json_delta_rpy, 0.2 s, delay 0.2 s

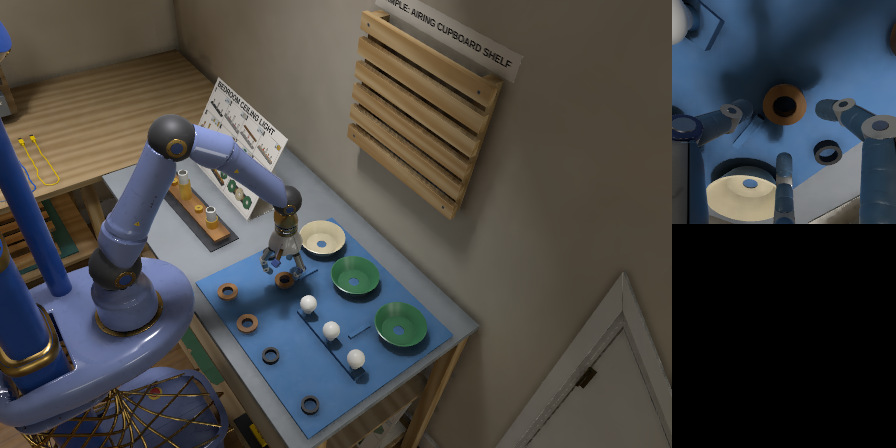R 467 -76 78, 0 0 -100, -21 98 0, 67, tips 0 -41 147, 36 21 147, -36 21 146. Base. Camera -52 -881 1200, 46 54 -70, 81 -58 8

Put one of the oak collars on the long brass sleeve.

{"arm": {"position": {"x": 0.3, "y": -0.3, "z": -19.2}}}
